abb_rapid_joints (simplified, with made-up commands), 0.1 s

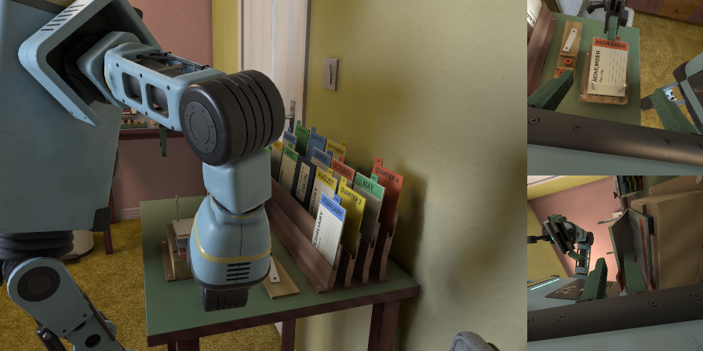R joints 52 88 -118 109 29 67 -92, 177 -312 96, 44 90 0, 1 0 -100, 24. L joints 87 13 -85 112 -84 54 -29, 256 -144 225, -38 -64 -67, -86 51 0, 110. Torso joints 488. Base. Camera -246 -952 470, 64 70 -31, 74 -67 2
T_ROB_R: MoveAbsJ [52.0,87.6,-118.5,109.2,29.1,67.4,-92.5], v10, fine, tool0;
T_ROB_R: g_MoveTo 24.2;
T_ROB_L: MoveAbsJ [87.2,12.7,-84.9,111.7,-83.6,53.6,-29.3], v10, fine, tool0;
T_ROB_L: g_MoveTo 110.0;
Set_torso [487.8];
Set_base [0.0,0.0,0.0];

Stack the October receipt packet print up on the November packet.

T_ROB_R: MoveAbsJ [50.5,86.7,-118.9,105.3,29.0,70.2,-92.5], v200, fine, tool0;
T_ROB_L: MoveAbsJ [87.2,12.7,-84.9,111.8,-83.6,53.6,-29.3], v10, fine, tool0;
